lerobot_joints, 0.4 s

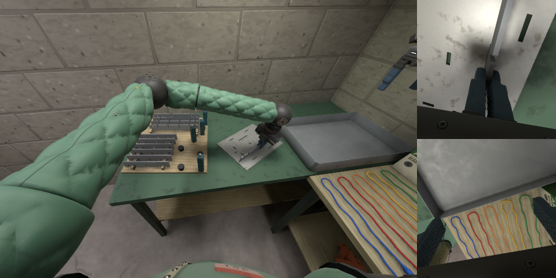R joints -3 108 9 97 108 -93 10, 625 -715 352, 0 0 -100, 0 -100 0, 110. L joints 90 -2 -102 92 82 -84 41, 644 -293 38, 13 10 -99, -81 -57 -16, 5. Torso joints 612. Base. Head -2 43. Camera 144 -11 575, 72 -2 -69, -3 -100 -1
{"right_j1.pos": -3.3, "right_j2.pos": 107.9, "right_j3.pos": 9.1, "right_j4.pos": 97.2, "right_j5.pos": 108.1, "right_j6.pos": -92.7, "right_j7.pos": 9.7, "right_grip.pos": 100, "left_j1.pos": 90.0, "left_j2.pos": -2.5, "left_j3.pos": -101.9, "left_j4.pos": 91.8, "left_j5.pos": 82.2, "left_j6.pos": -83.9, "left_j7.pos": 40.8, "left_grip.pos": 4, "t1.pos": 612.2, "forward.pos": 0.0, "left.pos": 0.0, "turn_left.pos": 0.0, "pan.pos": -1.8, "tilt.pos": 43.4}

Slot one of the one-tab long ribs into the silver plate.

{"right_j1.pos": -3.1, "right_j2.pos": 108.1, "right_j3.pos": 9.2, "right_j4.pos": 97.1, "right_j5.pos": 108.4, "right_j6.pos": -93.0, "right_j7.pos": 9.6, "right_grip.pos": 100, "left_j1.pos": 88.0, "left_j2.pos": 0.3, "left_j3.pos": -98.9, "left_j4.pos": 91.1, "left_j5.pos": 86.8, "left_j6.pos": -81.3, "left_j7.pos": 36.5, "left_grip.pos": 0, "t1.pos": 605.6, "forward.pos": 0.0, "left.pos": -0.1, "turn_left.pos": 0.0, "pan.pos": -1.8, "tilt.pos": 43.5}
